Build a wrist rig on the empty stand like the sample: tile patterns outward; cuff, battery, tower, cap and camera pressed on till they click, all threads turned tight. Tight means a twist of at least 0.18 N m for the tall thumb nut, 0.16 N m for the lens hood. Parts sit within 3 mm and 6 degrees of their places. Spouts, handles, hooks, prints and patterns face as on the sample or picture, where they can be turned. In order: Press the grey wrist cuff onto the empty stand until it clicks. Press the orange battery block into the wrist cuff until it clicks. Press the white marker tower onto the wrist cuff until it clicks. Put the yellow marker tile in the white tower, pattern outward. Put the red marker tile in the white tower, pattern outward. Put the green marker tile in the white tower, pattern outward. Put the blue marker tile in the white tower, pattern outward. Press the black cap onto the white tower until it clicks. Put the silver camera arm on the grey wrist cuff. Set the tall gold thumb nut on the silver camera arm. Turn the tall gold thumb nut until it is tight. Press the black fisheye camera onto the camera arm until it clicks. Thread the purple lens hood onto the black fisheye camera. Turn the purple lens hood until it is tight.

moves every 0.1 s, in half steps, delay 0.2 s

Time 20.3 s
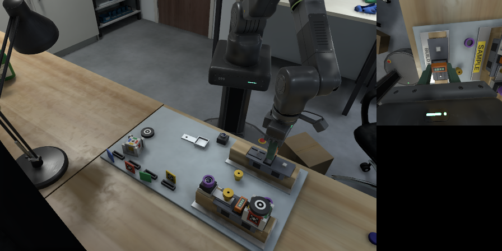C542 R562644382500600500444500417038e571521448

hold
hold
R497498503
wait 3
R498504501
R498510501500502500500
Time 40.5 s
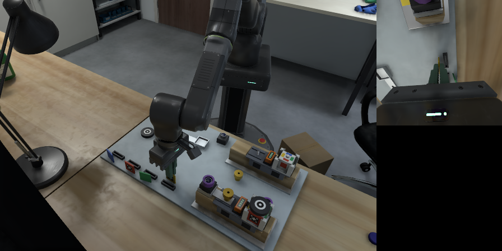C542 R489659374500600500438500422004e530543435

R501500502500500500497
hold
hold
R501488502500500500507
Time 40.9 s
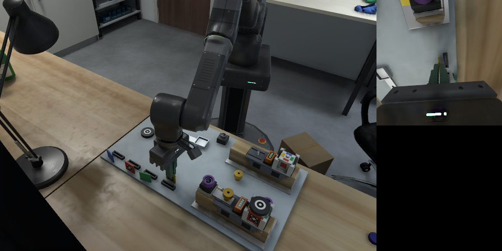C542 R489659374500600500438500422003e530543435

R501476502
R503456501
R506442500500504500500
R524438502500514500500
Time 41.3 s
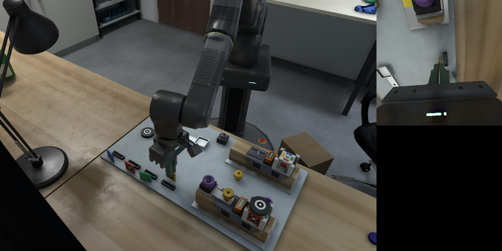C542 R490654374500600500438500422003e530541437

R548446504500526500500
R577458506500542500500
R598468507500554500500
R612472508500562500500
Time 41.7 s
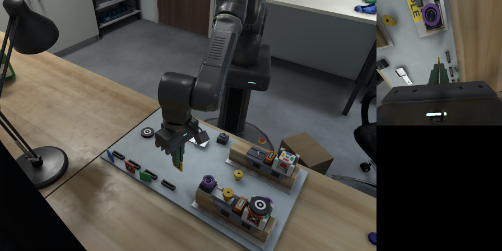C542 R499643374500600500424500435003e537532441

R613474508500564500500
R613474508500564500500
R612474508499564498500
R612474508499564498500
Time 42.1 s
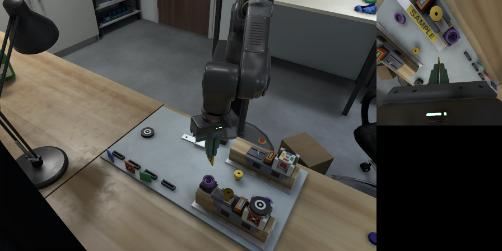C542 R523638376499600500403499476003e551524445

R612474508499564498500
R613476508500564500500
R612476508500564500500
R599484509499558498500
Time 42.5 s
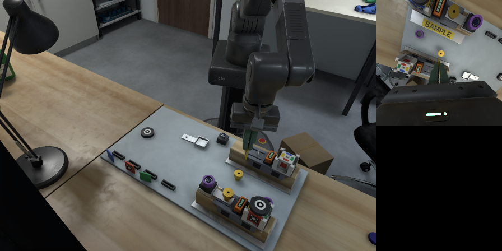C542 R548632377499600500403499524003e563518450

R581494507499548498500
R553504504499530498500
R527508503500516500500
hold
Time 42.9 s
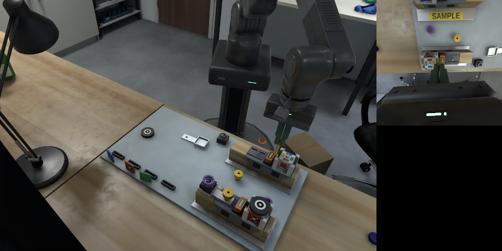C542 R566631378499600500417500555003e572517452

R501502502
hold
hold
hold
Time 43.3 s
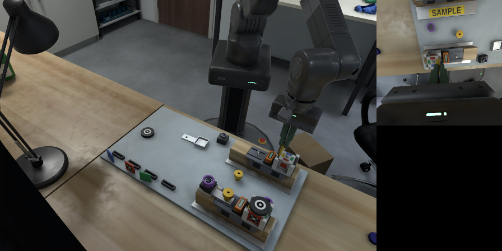C542 R567632378499600500418500558003e572517452

hold
R497498503
hold
R497498503
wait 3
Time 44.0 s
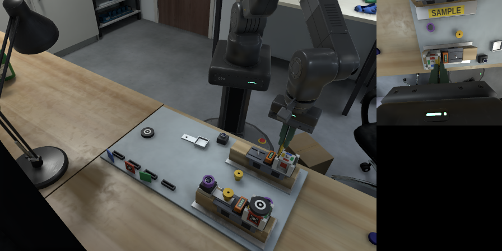C542 R566632378499600500418500558003e572517452

R499504503
R499508503
R501510502
R501508502
R500506500
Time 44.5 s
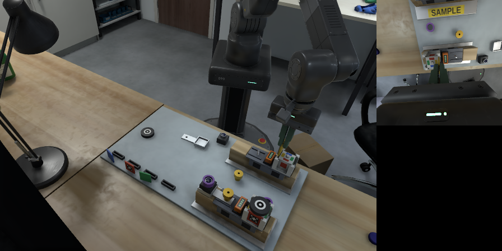C542 R566633379499600500418500558003e572518451

hold
R499498503
R498500505
R499502504
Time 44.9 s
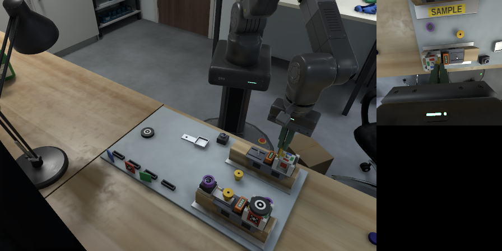C542 R566635378499600500418499558003e572518451

R498504501
hold
R500500500
hold
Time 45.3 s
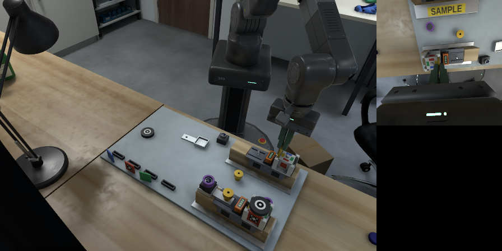C542 R566635379499600500418499558003e572518451

hold
R499506503
R499514503
R499522503
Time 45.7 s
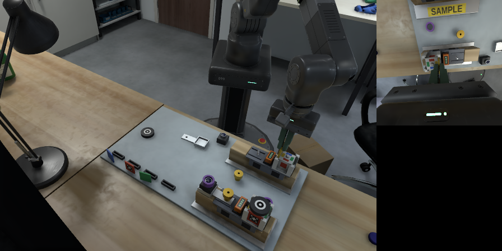C542 R566636378499600500418499558003e572519450

R499524503
R499520503
R499510503500500500510
R499504503500500500506
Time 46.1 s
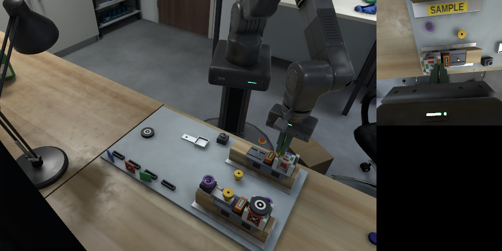C542 R566641379499600500418499558003e573521448

hold
hold
hold
hold
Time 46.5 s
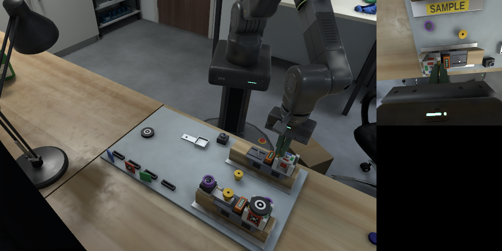C542 R566642379499600500418499558008e573521448

R501498502
R499490503
R494480502500498500500
R474472503499490498500
R450474503499478498510
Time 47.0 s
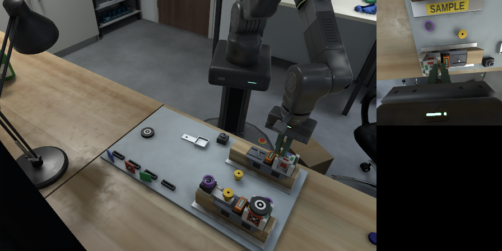C542 R566640379499600500418499557008e572520448

R417488505500466500500
R395504504500456500500
R383512506500452500500
R381514507500450500500
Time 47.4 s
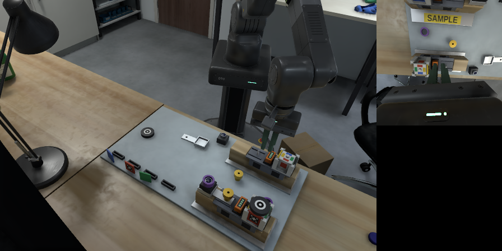C542 R550637379500600500407500536015e564519449

R381514507500448500500
R381514507501448502500
R381516507499448503500
R381514507498448501500
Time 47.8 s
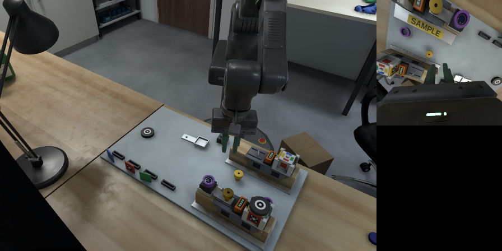C542 R524641380500600500400500499018e550523446

R381514505500450500500
R381514507501450502500
R383514506501448502500
R383514506498448501500
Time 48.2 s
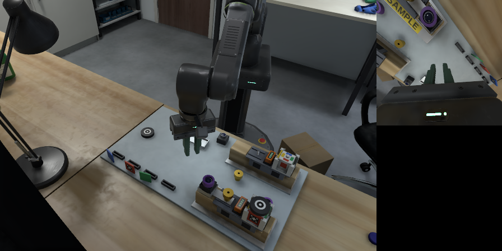C542 R498644381500600500408500462018e536529444

R383514506498450501500
R385514506500450500500
R395518504501454502500
R410520505499460503500
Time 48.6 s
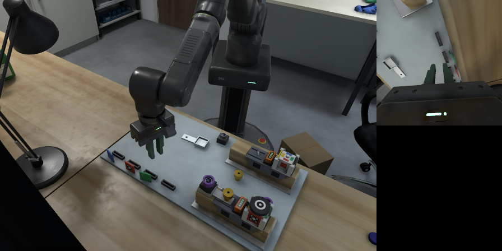C542 R472647382501600500429501430018e521538442

R442516504498474501500
R472512504500486500500
R492506501
hold
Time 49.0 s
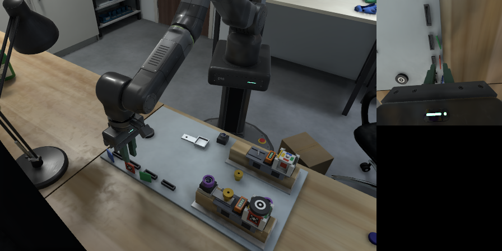C542 R458652383501600500445500417018e513546442

hold
R503498501
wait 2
R504498501
R506498500
hold
